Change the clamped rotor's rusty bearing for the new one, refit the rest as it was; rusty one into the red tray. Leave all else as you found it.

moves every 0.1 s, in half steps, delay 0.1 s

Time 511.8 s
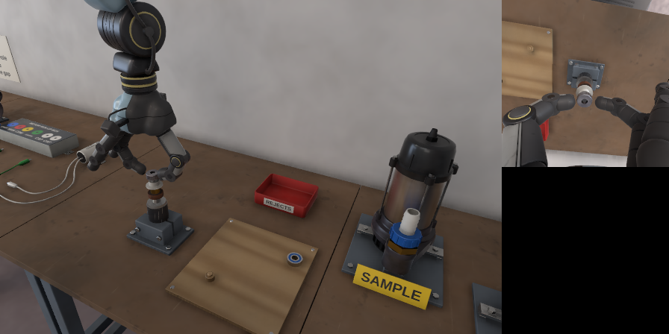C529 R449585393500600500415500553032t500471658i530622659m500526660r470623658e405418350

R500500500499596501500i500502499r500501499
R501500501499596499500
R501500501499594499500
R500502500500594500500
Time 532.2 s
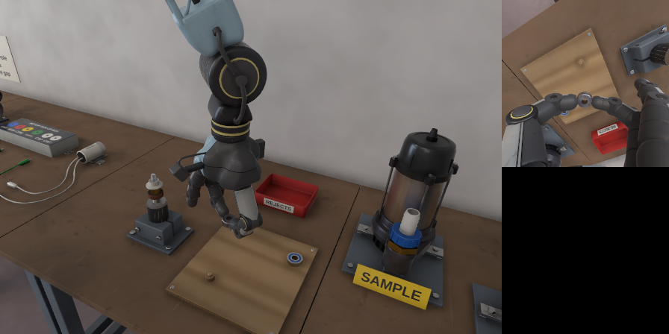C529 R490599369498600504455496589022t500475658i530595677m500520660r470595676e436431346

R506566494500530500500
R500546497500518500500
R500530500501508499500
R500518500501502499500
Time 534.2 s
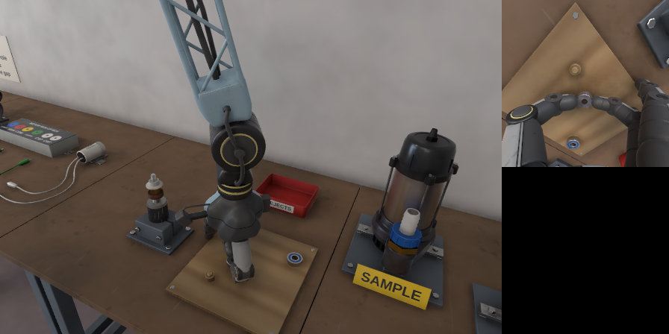C529 R491620368499600505470495595022t500475658i530596676m500520660r470596676e452444350

hold
hold
hold
Rt500502499i500499500m500497498r500499501
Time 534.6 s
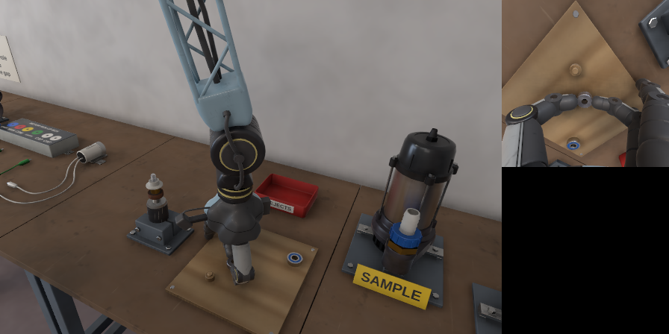C529 R491620368499600507470493595022t500475658i530596676m500520660r470596675e453444348

R499508501494498500500t500499500i500499500m500499500r500500501
Ri500500501m500501500r500499500
R499506501t500499500i500500501r500499500
Rt500499500m500501500
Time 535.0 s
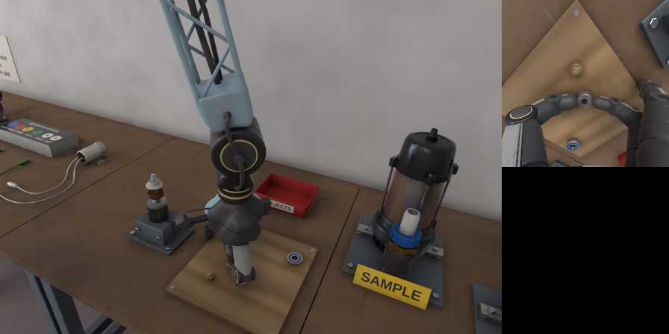C529 R492620368499600507469493595024t500474658i530598675m500521661r470598674e453444348

R499504501m500501500r500498501
R499498501t500495500i500500499m500505500r500500501
R499490501t500492500i500514491m500509500r500511495
R497478500t500492500i500518489m500510499r500521487
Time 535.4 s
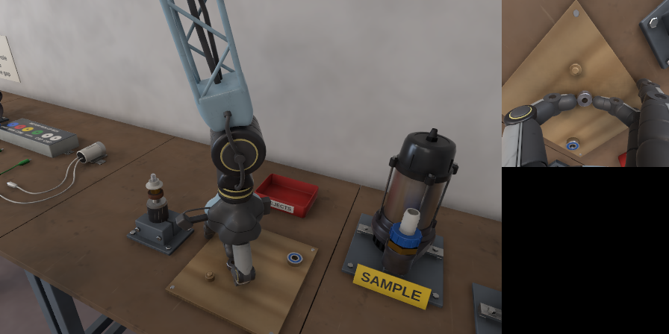C529 R491620368499600506469494595030t500471658i530598675m500524661r470599674e452443349

R500464500t500495500i500517489r500521485
R496442502499496499500i500514490m500503500
R490422504500490497500i500510492r500508494
R479408510500486497500r500504497
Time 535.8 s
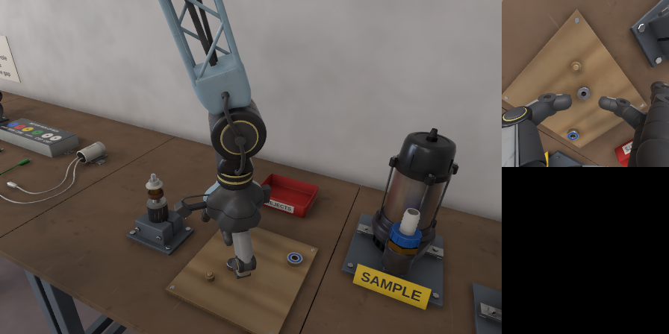C529 R491610369499600505467495594044t500465658i530620661m500532660r470621660e442435348

R471404519500484497500
R458410526499482501500i500501499
R445416531497480506500r500503497e418456490
R437428537497478506500
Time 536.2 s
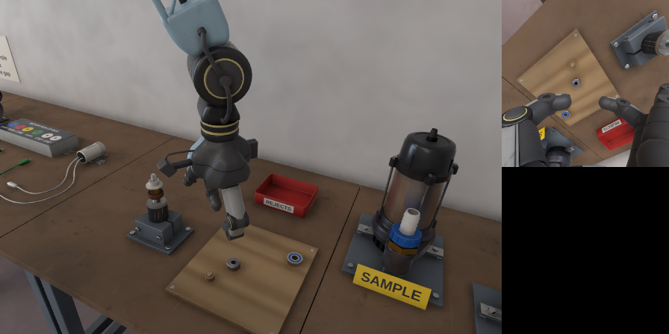C529 R483590373500600505455495589044t500465658i530624658m500533660r470622660e423423344

R427438544497476503500i500502498
R419452547499478501500i500502498
R416466550501480501500
R412484551501482501500
